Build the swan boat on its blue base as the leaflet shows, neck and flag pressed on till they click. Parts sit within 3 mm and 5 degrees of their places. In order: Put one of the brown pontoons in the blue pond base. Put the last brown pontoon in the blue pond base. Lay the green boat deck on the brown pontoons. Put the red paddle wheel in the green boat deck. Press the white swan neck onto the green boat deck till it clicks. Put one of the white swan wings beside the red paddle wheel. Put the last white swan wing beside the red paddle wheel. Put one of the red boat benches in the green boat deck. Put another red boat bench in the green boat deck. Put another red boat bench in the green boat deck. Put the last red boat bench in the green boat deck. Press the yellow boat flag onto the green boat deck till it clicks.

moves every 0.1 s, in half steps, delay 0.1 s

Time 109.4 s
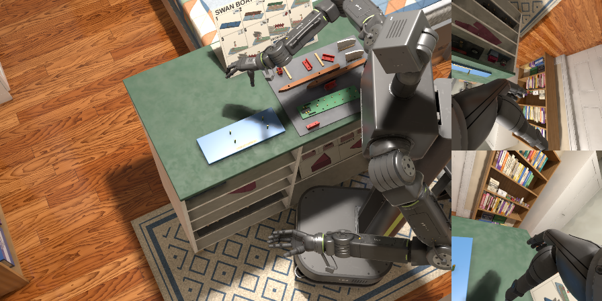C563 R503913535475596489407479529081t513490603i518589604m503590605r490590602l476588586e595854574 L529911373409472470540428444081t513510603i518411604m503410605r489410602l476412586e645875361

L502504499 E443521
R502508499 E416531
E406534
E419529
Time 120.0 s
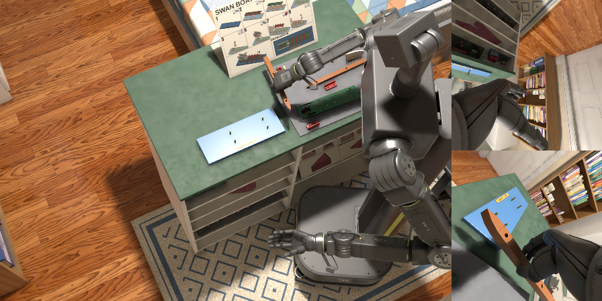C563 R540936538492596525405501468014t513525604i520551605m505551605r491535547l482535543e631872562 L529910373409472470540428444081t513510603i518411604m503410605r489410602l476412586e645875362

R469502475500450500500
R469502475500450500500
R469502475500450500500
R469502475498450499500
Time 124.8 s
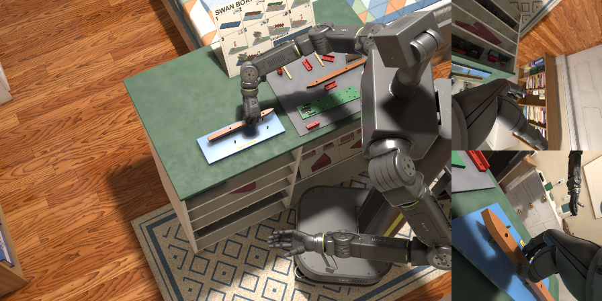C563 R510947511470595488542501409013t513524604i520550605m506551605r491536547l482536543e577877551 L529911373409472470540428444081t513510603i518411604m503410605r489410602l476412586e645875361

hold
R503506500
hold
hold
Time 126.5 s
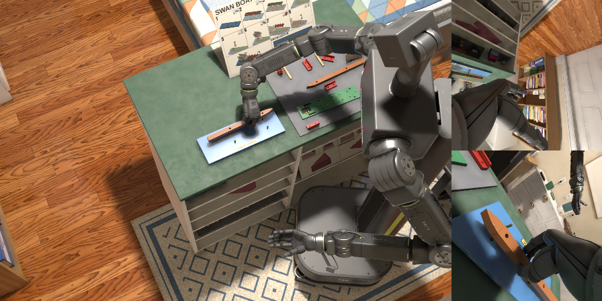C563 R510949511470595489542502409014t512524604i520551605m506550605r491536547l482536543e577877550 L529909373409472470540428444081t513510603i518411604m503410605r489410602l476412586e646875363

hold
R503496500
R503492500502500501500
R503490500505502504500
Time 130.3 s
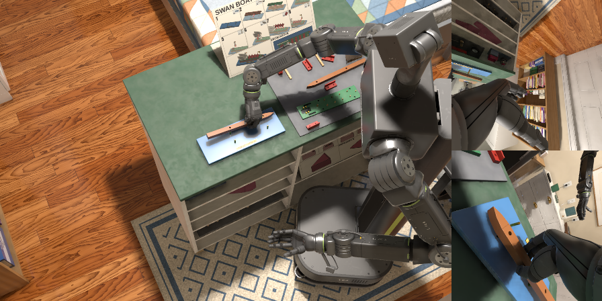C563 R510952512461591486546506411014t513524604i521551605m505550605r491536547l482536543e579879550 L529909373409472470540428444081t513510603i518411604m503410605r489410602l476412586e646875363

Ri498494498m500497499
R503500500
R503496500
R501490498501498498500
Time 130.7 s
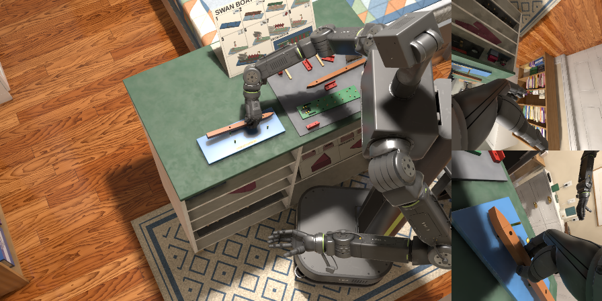C563 R510952512461591486546506411014t513524604i520551605m505550605r491536547l482536543e579879550 L529910373409472470540428444081t513510603i518411604m503410605r489410602l476412586e645875362

R501482498505498496500
R500478500508496493500
R502478501509496492500
R502484501509496492500
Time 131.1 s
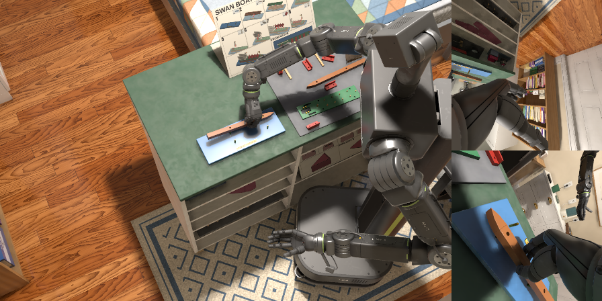C563 R511950511463592487547507412014t513525604i520552605m505551605r491536547l482536543e579878551 L529910373409472470540428444081t513510603i518411604m503410605r489410602l476412586e645875362

hold
R503492500
hold
R502496501
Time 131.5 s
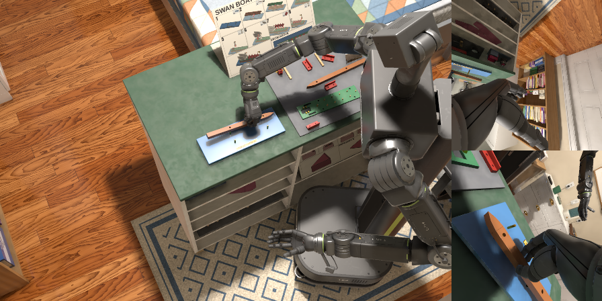C563 R511948512467594490549508413014t514525604i520552605m505551605r491536547l482536543e577877551 L529910373409472470540428444081t513510603i518411604m503410605r489410602l476412586e645875362

Ri499493498m500497499
Rt500502499i500495499m500499500
Rr500500502l501499501
R499510502497500500500t500502500r500499502l501499502
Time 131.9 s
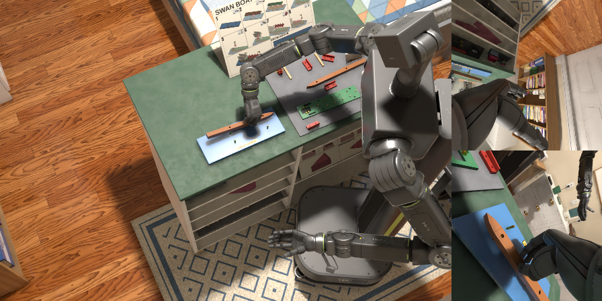C563 R511947512467594490549508413006t513530603i520550605m505547604r491536547l482536543e577876552 L529909373409472470540428444081t513510603i518411604m503410605r489410602l476412586e646875363

R500514500494502498500t500502500i500498500m500499500
R502502501500500500500t500503499i499497499 L503502500
R500494500t501505499i499497499m500497499r500501499l500500499 L504500498
Rt501505499i499496499m500497499
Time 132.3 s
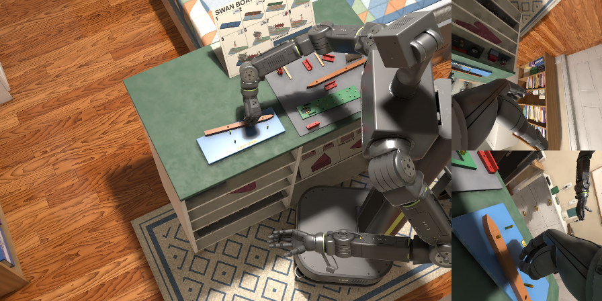C563 R510947512467594489548506413000t513533602i519545604m505546604r491535549l482535545e577876551 L529909373409472470540428444081t513510603i518411604m503410605r489410602l476412586e646875363

hold
Rt500504499m500498499r500500499
Ri500497499m500498500l500501499
Ri500496499m500498500
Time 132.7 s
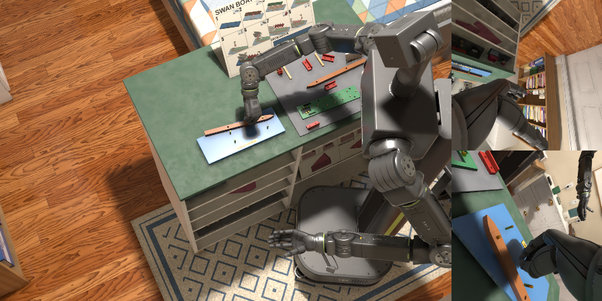C563 R511947512467594490549508413000t513536602i519544604m505543603r491536548l482535543e577876552 L530909373409472470540428444081t513510603i518411604m503410605r489410602l476412586e646875363

Rt500492502i501505501m500507502r500498505l500498505
Rt500487502i501512501m500513502l501498505
Rt500483502i501515501m500516502r500499505
Ri500512500
Ri500507500m500506500r500500502l500500501
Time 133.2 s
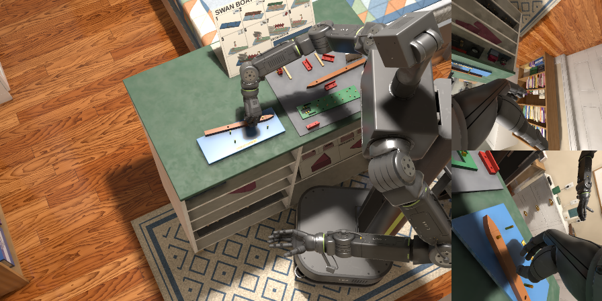C563 R511947512467594490549508413022t513522604i520556605m505557606r492534553l482533548e577876552 L529909373409472470540428444081t513510603i518411604m503410605r489410602l476412586e646875363

Rr500500502l500500501
Rl500500501
Rr500500501l500500501
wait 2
R499502502501504498500t500498500i500503500m500502500l500500501
R499504502501508496500
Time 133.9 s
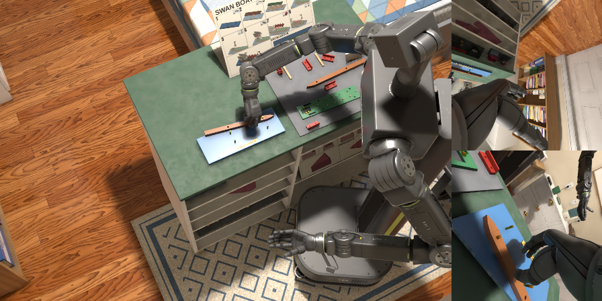C563 R511947512467594490549508413030t513518604i520561605m505561605r492534555l482533549e577876552 L529909373409472470540428444081t513510603i518411604m503410605r489410602l476412586e646875363

R496506505499516492500m500502500
R496508505498520489500
R495510506497524488500
R495512506498526486500
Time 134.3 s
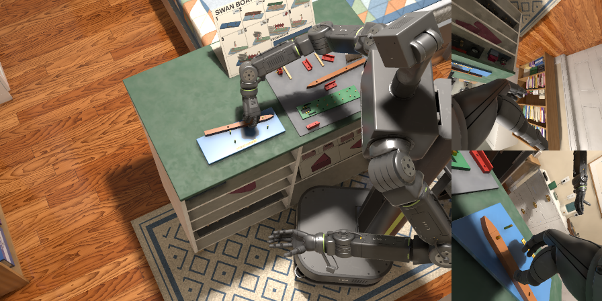C563 R510947513471595492541505409035t513516604i520563605m505563605r492534555l482533550e577877551 L529909373409472470540428444081t513510603i518411604m503410605r489410602l476412586e646875363

R495518506495524486500
R495524506497522488500
R496530505496516492500
R499532502
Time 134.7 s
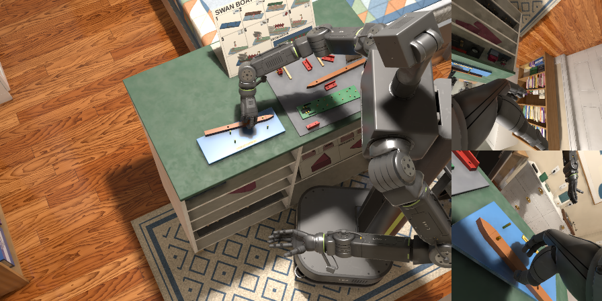C563 R509950514477597494529501404035t513516604i520563605m505563605r492534555l482533550e576878549 L530909373409472470540428444081t513510603i518411604m503410605r489410602l476412586e646875363

R500528500
R502520501
R502512501
hold
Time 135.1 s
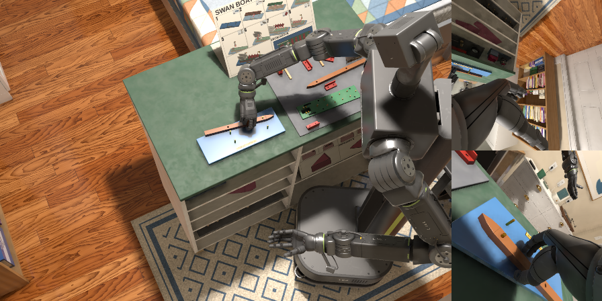C563 R509954514478597493526499404035t513516604i520563605m505563605r492534555l482533550e575879546 L529909373409472470540428444081t513510603i518411604m503410605r489410602l476412586e646875363

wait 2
Rt500503500i500497500m500497500
Rt500505500i500495500m500495500
Rt500505500m500495500
Rt500504500i500495500m500495500
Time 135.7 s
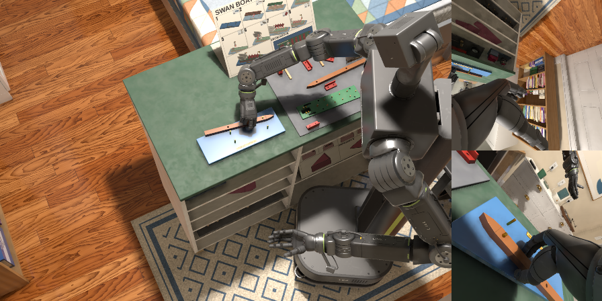C563 R509955514478597494526500404030t513518604i520561605m505561605r492534555l482533550e575879546 L529909373409472470540428444081t513510603i518411604m503410605r489410602l476412586e646875363

Rt500504500i500495500m500495500
Rt500504500i500495500m500495500
Rt500504500i500495500m500495500
Rt500504500i500495500m500494500
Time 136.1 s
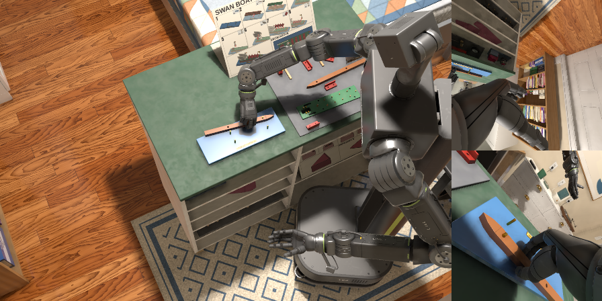C563 R509955514478597494526500404019t513523604i520555605m505555606r492534555l482533550e575879546 L529909373409472470540428444081t513510603i518411604m503410605r489410602l476412586e646875363

Rt499500500m500499500
Rt500506498i499498499m500497498l501500499
Rt501513496i499496498m500495497r500500498l500500498
Rt502517494i498493497m500493496l501500498
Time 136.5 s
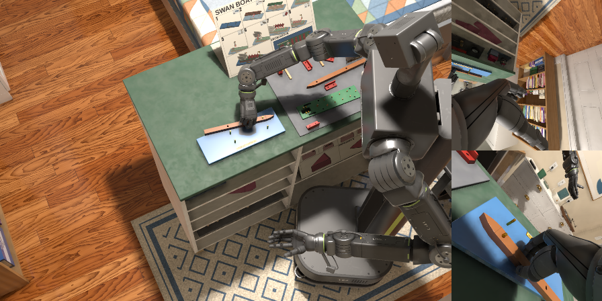C563 R509955514478597494526500404015t513525604i520552605m505552605r492534555l482533550e575879546 L530909373409472470540428444081t513510603i518411604m503410605r489410602l476412586e646875363

Rt501516495r500500497l501500498
Ri499492498m499492497l501500498
Rr500500498l500500498
Rr500500498l500500498
hold
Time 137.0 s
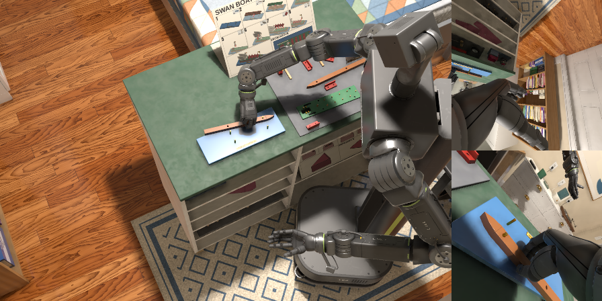C563 R509955514478597494526500404013t513526604i520552605m505552605r492534552l483533547e575879546 L529909373409472470540428444081t513510603i518411604m503410605r489410602l476412586e646875363

Rr500500498l500500498
hold
R500498500
R500494500r500501498l500501499
R500484500
R501476498
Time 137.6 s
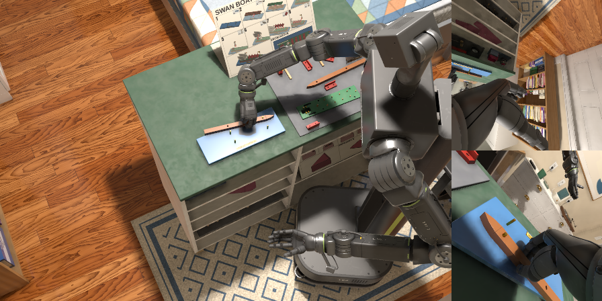C563 R509954514478597494526500404013t513526604i520552605m505552605r492534549l482534544e575879546 L529909373409472470540428444081t513510603i518411604m503410605r489410602l476412586e646875363

R501470498
R502466501
R501468498500498500500r500501499l500501499
R502472497500492503500
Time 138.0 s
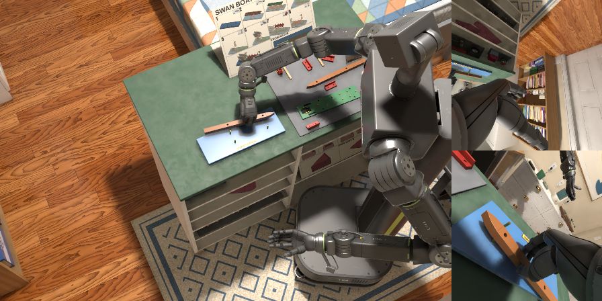C563 R509950514478597494526500404013t513526604i520552605m505552605r492534548l482534544e576878549 L530909373409472470540428444081t513510603i518411604m503410605r489410602l476412586e646875363

R505480494499486504500
R507490490498478506500
R508498489498478506500
R507502490498480506500
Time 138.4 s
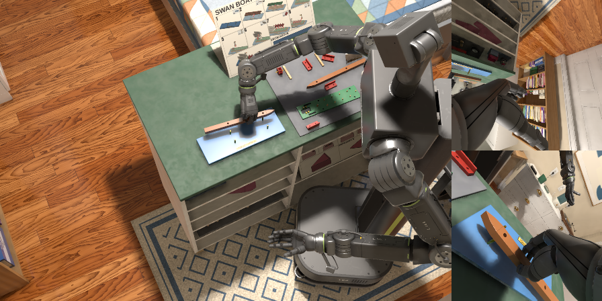C563 R510946513477597492533500405013t513526604i520552605m505552605r492535547l482535543e576877551 L529909373409472470540428444081t513510603i518411604m503410605r489410602l476412586e646875363

R505504494499486504500
hold
R503502500
hold
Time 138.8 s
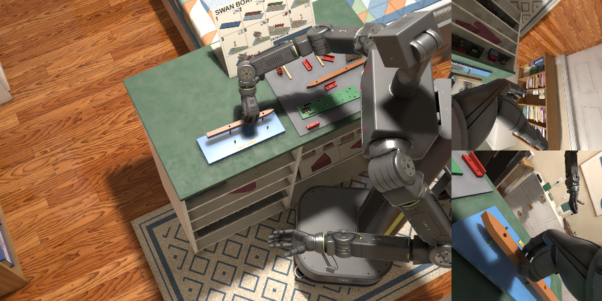C563 R510946512475596489541501409013t513526604i520552605m505552605r492535547l482535543e576877550 L529909373409472470540428444081t513510603i518411604m503410605r489410602l476412586e646875363

hold
hold
hold
R501504498498498499500
R501506498498496499500
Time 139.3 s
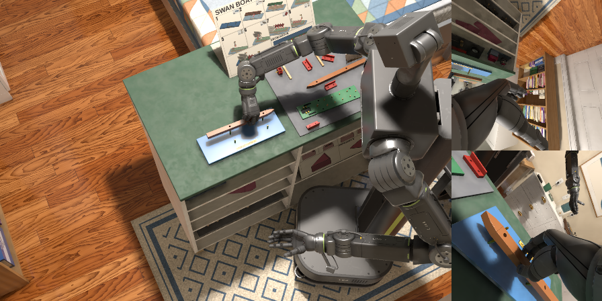C563 R510946512475596489542501409013t513526604i520552605m505552605r492535547l482535543e576877550 L529909373409472470540428444081t513510603i518411604m503410605r489410602l476412586e646875363

R501508498
R501508498498494499500
R501510498
R501510498
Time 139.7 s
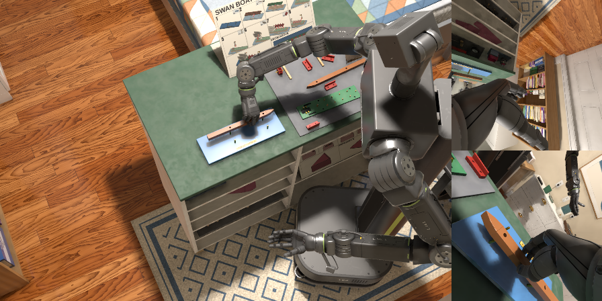C563 R510947512476596488544499410013t513526604i520552605m505552605r492535547l482535543e575877549 L529909373409472470540428444081t513510603i518411604m503410605r489410602l476412586e646875363

R500512500
R500512500
hold
hold
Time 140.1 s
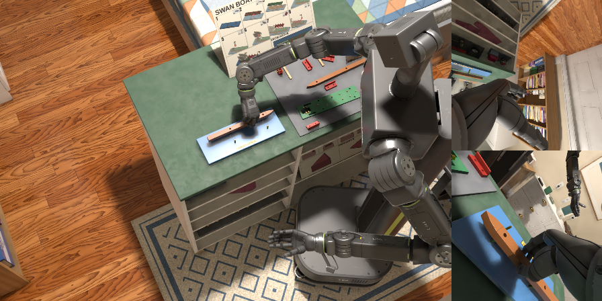C563 R510949511476596487545499411013t513526604i520552605m505552605r492535547l482535543e574878548 L529909373409472470540428444081t513510603i518411604m503410605r489410602l476412586e646875363

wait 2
R502504501500500503500
R502510501499500504500
R502514501501500506500
R502516501
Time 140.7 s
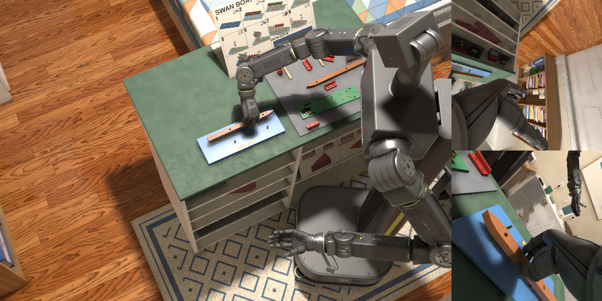C563 R510949511476596487545499411013t513526604i520552605m505552605r492535547l482535543e574878547 L529909373409472470540428444081t513510603i518411604m503410605r489410602l476412586e646875363

R502516501
R502516501
R502516501
R502518501
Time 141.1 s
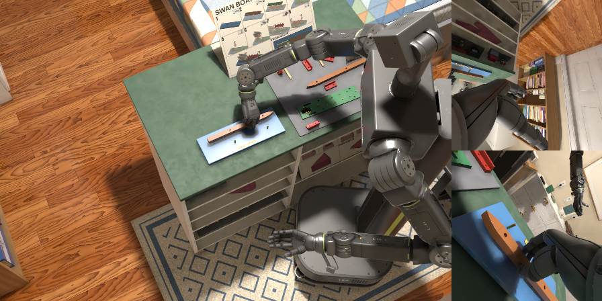C563 R510952511474596488545500411013t513526604i520552605m505552605r492535547l482535543e574879546 L530909373409472470540428444081t513510603i518411604m503410605r489410602l476412586e646875363

R502516501
R502516501i498491497r499501500
R502514501
hold
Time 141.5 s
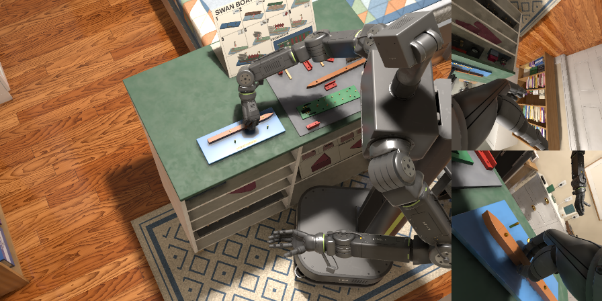C563 R510954511474596487545500411013t513526604i520552605m505552605r492535547l482535543e574879545 L529909373409472470540428444081t513510603i518411604m503410605r489410602l476412586e646875363

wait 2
Rt501512496i499493497m500494497
Rt500505499i500497499m500498499
R502500501t500499500i500501500m500501500
R502496501t500499500i500501500m500501500
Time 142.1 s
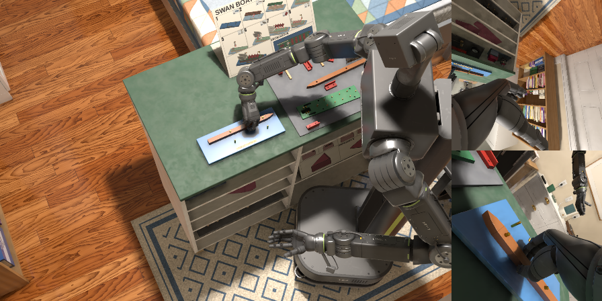C563 R510955511474596488545501411014t513525604i520553605m505552605r491536547l482535543e573880544 L529909373409472470540428444081t513510603i518411604m503410605r489410602l476412586e646875363

R509480504t500498500i500502500m500502500
R519460511t500498500i500502500m500502500e523478547
R547446527501500496500t500495500i500505500m500506500r500500501l500500501
R574446544503500490500t500495500i500506500m500506500r500498503l500499503
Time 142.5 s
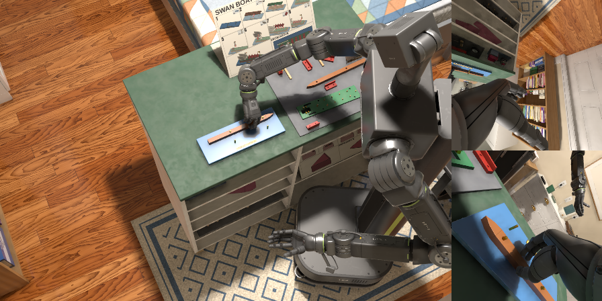C563 R512951513474596488545501411019t512523604i520555605m505555606r491536547l482535543e575879547 L529909373409472470540428444081t513510603i518411604m503410605r489410602l476412586e646875363

R599458560506500485500r500498505l500499502
R611472569509500482500r500500504l501498504
R616480572508500479500r500500502l500500503
R616484572508500479500t500499500r500500502
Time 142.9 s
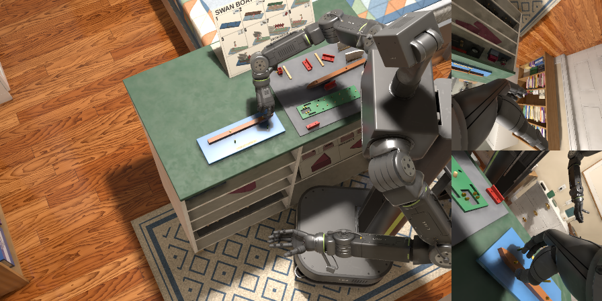C563 R527944522481598492544501410029t512519604i520561605m505560606r491534552l482533547e586873560 L530909373409472470540428444081t513510603i518411604m503410605r489410602l476412586e646875363

R616486575508500479500l500500501
R617496574508500479500r500500502l501500501
R616500575508500479500
R617502574508500479500r500500502l500500501
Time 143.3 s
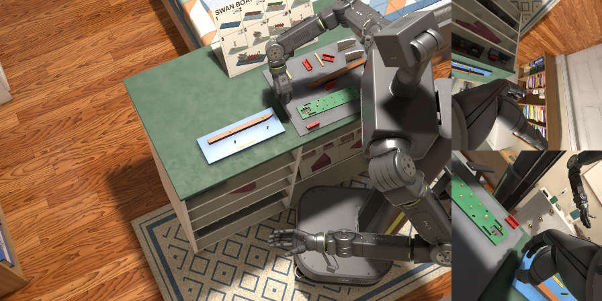C563 R546940535492600497544501410030t512518604i520561605m505560606r491534554l482534548e598864570 L530908373409472470540428444081t513510603i518411604m503410605r489410602l476412586e647875363

R616504575510498480500
R617506574510500480500
R617508574510500480500
R617510574509500477500l501499500
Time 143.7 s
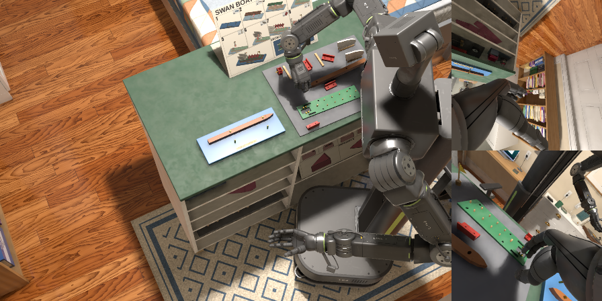C563 R565939547503600502544501410030t512518604i520561605m505560606r491534555l481534549e607853576 L530908373409472470540428444081t513510603i518411604m503410605r489410602l476412586e647875363

R617512574509500477500
R614512574511500478500
R614514574510500480500l500500501
R610516570509500482500
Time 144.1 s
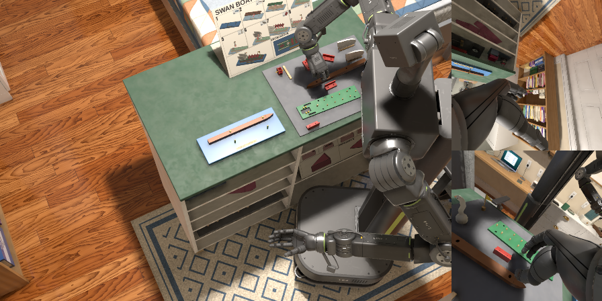C563 R585940560514599508544500410030t512518604i520561605m505560606r491534555l482533549e612843579 L530908373409472470540428444081t513510603i518411604m503410605r489410602l476412586e647875363

R590524556506500485500
R563528539505500489500
R535526520
hold
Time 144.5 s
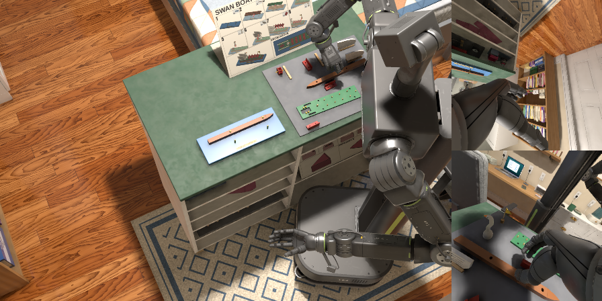C563 R599942569522597511544500410030t512518604i520561605m505560606r491534556l482533550e614839580 L530908373409472470540428444081t513510603i518411604m503410605r489410602l476412586e647875363

hold
hold
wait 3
R500514497
R500518497
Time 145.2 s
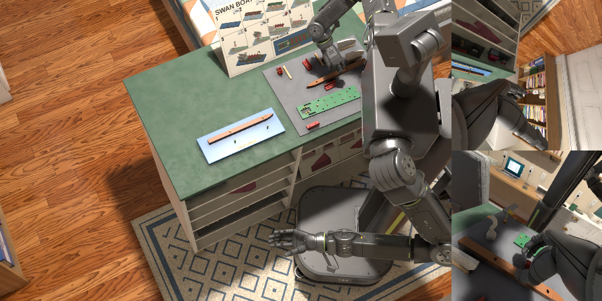C563 R600943570523597512544500410030t512518604i520561605m505560606r491534556l482533550e614840580 L530908373409472470540428444081t513510603i518411604m503410605r489410602l476412586e647875364

hold
R500514497
hold
hold
R503524500t500497500i500502500m501503500
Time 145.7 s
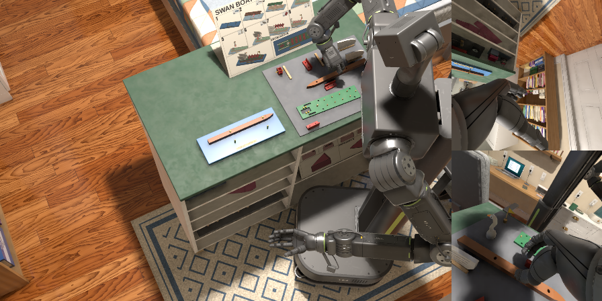C563 R600944570523597512544500410030t512518604i520561605m505560606r491534556l482533550e614841580 L530908373409472470540428444081t513510603i518411604m503410605r489410602l476412586e647875364

R506540502
R512562504m500502500
R515576506
R515574506
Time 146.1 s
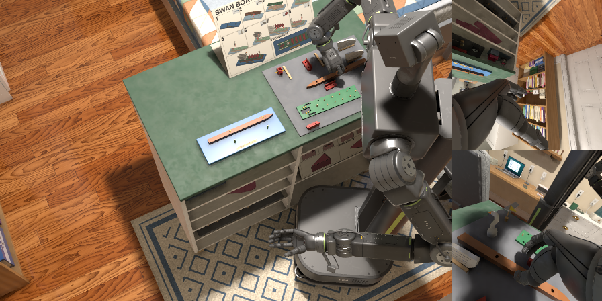C563 R601948570523597511544500410035t512516604i520563605m506563606r491534556l482533550e614844579 L530908373409472470540428444081t513510603i518411604m503410605r489410602l476412586e647875364

R512560504
R507538500
hold
R501514498
